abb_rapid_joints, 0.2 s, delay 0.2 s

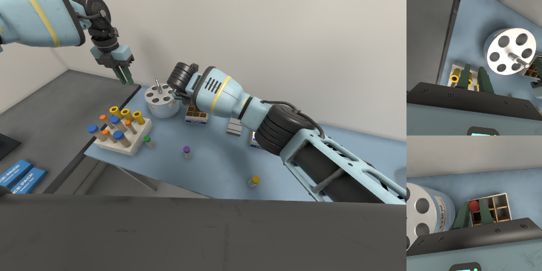R joints 98 -8 -74 56 -144 82 67, 654 66 67, 50 -5 -86, -10 -99 -1, 23. L joints 136 30 -124 57 -63 80 14, 650 315 168, 0 0 -100, -10 -99 0, 20. Torso joints 405. Base. Head 1 57. Camera 184 2 497, 55 1 -84, 3 -100 0
T_ROB_R: MoveAbsJ [97.7,-7.9,-73.9,56.1,-143.7,81.7,67.2], vmax, fine, tool0;
T_ROB_R: g_MoveTo 23.0;
T_ROB_L: MoveAbsJ [135.6,29.7,-123.7,57.3,-63.0,79.6,14.4], vmax, fine, tool0;
T_ROB_L: g_MoveTo 19.8;
Set_torso [404.8];
Set_base [0.0,0.0,0.0];
Set_head [1.5,56.8];

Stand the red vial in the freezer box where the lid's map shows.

T_ROB_R: MoveAbsJ [98.2,-7.8,-75.5,55.8,-142.3,80.8,67.9], vmax, fine, tool0;
T_ROB_R: g_MoveTo 20.7;
T_ROB_L: MoveAbsJ [135.5,29.7,-123.7,57.1,-62.9,79.6,14.3], vmax, fine, tool0;
Set_base [-0.1,-0.1,0.0];
